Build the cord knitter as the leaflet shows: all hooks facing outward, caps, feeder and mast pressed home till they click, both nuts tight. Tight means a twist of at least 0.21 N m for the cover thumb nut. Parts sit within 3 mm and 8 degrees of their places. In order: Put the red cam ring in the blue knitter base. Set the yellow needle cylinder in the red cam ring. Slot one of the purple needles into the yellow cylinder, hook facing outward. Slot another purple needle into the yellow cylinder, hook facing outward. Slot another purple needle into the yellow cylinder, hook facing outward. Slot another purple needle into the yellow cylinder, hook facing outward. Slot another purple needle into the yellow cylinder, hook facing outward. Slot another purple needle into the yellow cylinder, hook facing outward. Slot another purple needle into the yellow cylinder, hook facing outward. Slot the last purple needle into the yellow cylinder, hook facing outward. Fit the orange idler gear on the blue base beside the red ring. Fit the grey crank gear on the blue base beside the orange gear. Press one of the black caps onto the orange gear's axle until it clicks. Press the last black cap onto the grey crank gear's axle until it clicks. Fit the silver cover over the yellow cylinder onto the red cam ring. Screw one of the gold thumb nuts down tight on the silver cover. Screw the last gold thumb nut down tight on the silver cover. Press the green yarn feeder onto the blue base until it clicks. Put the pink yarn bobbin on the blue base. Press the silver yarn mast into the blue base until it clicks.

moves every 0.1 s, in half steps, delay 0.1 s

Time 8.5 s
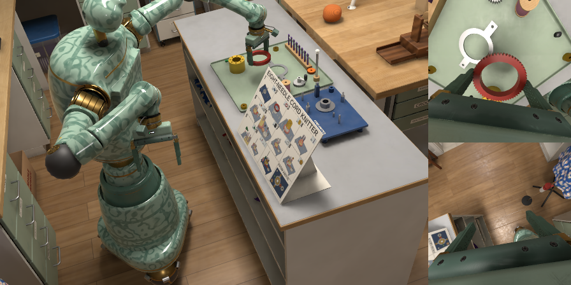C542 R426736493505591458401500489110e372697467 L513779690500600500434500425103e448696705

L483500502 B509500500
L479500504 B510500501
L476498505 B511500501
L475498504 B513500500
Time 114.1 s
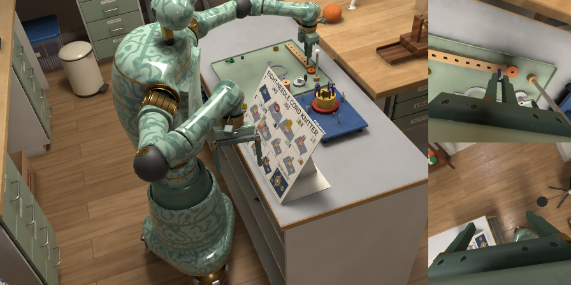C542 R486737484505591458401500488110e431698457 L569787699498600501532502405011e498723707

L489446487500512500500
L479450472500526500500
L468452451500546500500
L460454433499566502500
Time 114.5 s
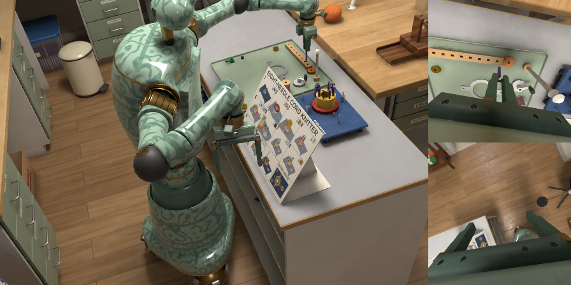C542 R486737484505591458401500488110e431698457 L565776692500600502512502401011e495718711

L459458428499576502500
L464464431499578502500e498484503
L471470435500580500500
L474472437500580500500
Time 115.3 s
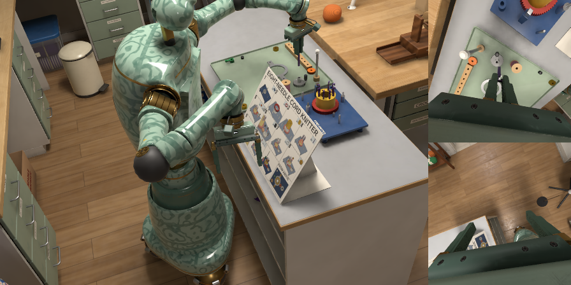C542 R486737484505591458401500488110e431698457 L553762664501600501411502454011e497715709

L491476439500578500500
L496478440500578500500
L501478438500578500500
L505478436500580500500
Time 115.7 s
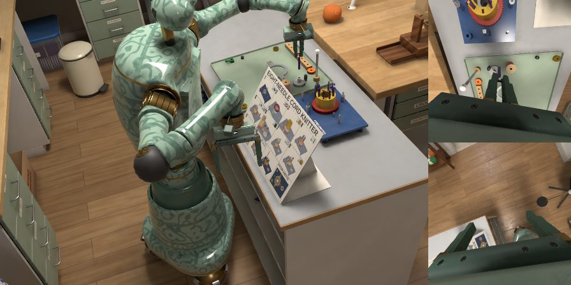C542 R486737484505590458401500488110e431698457 L552757650501600500401501514011e503715702

L512478435500578500500
L519480435500576500500
L532480433501578498500
L544484433501576498500
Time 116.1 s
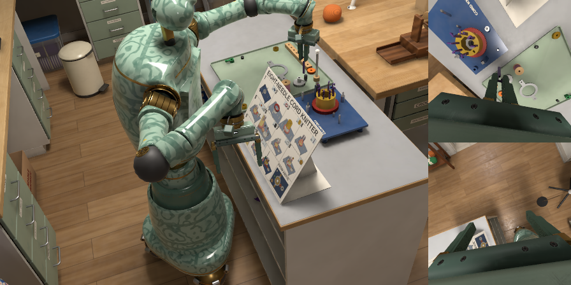C542 R486737484505590458401500488110e431698457 L557752635501600500427500568011e512716689

L557494438501572498500
L563504447499562497500
L551518465499544497500
L533530482499528497500
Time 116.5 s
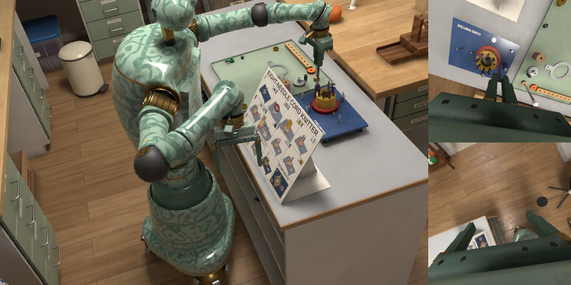C542 R486737484505591458401500488110e431698457 L569753624500600500465500594011e519719671

L515530495499512497500
L503528502e499528495
L501516503
L499504502
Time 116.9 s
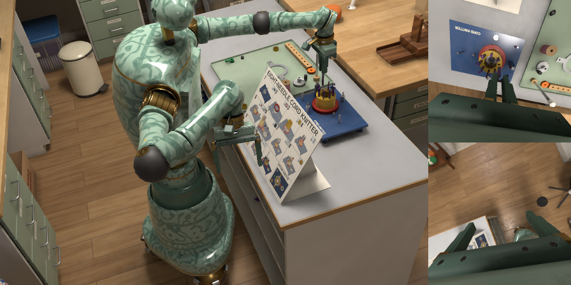C542 R486737484505591458401500488110e431698457 L571759623501600500471501596011e518725669

hold
hold
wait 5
L500512500502500501500
L501524498
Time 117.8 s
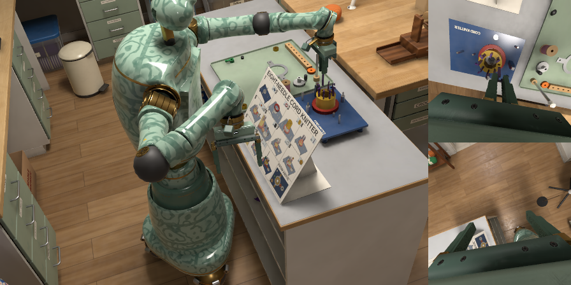C542 R486737484505591458401500488110e431698457 L571760623501600500471500596011e518725668

L501524498502500501500
L500518500
L498514499
L498510499
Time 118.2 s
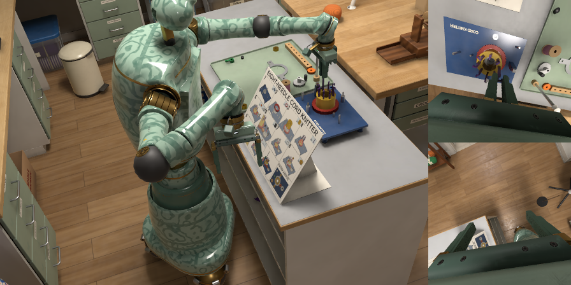C542 R486737484505591458401500488110e431698457 L571765623500600501471499596011e518728668

L500506500
hold
hold
hold
L499512502
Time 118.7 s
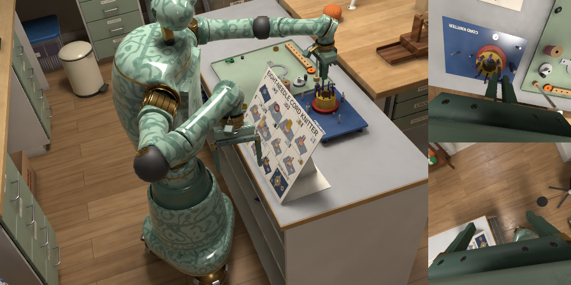C542 R486737484505591458401500488110e431698457 L571765623500600501471499596011e518729668

L499524502
L499530502
L500528500
L500522500
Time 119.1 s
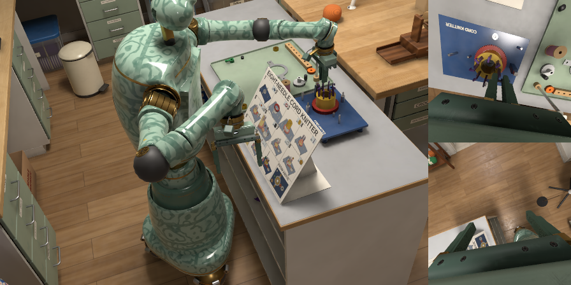C542 R486737484505591458401500488110e431698457 L571771623500600501471499596011e517732668

L499514502
hold
hold
hold
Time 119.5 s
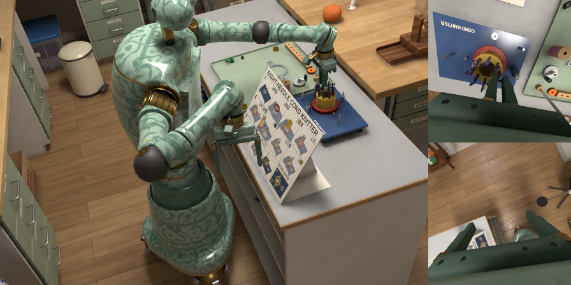C542 R486737484505591458401500488110e431698457 L571773623500600501471499596011e517734668

L500500500500500500510
L500500500500500500506
hold
hold
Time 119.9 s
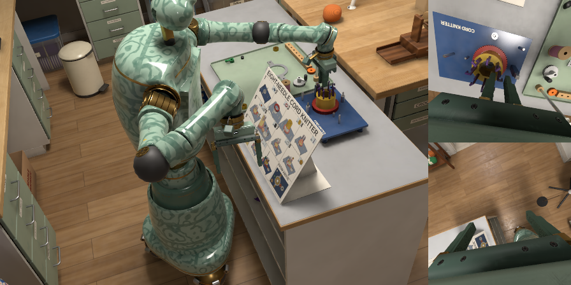C542 R486737484505591458401500488110e431698457 L571774623500600501471499596017e517734668

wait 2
L499480502
L499460506
L497456526
L493462547
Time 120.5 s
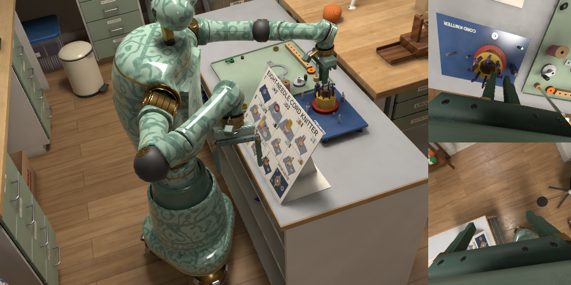C542 R486737484505591458401500488110e431698457 L571768624500600501471499596017e517730670

L493464572
L492462593
L492464602
L493468604
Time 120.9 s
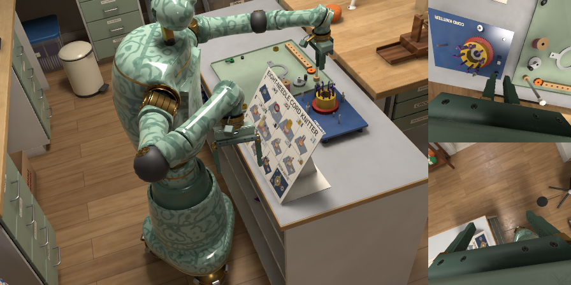C542 R486737484505591458401500488110e431698457 L570760641500600501471499596017e514725684

L493476600
L492484590
L494496566
L496506542
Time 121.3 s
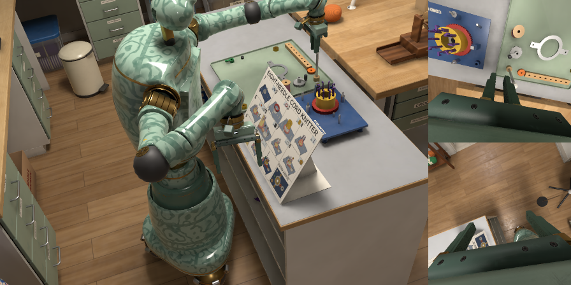C542 R486737484505591458401500488110e431698457 L569756662500600501471500596017e508724695

L497506521
L499502506
hold
hold
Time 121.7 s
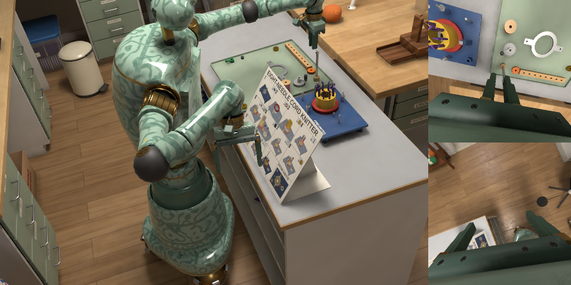C542 R486737484505591458401500488110e431698457 L569757666500600501471499596017e507724696

B501499500
B504492500
B509479500
B514469500
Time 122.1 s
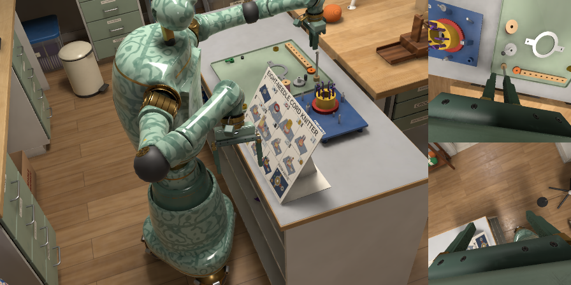C542 R487736481505590457401500488110e433698452 L570757662500600500471500596017e508724691

B515466500
B513470500
B509481500
hold
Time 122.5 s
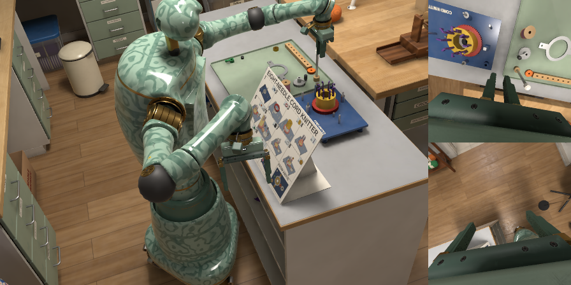C542 R491737466505591458401500488110e436698440 L574757647500600501471499596017e512724679

hold
hold
hold
hold
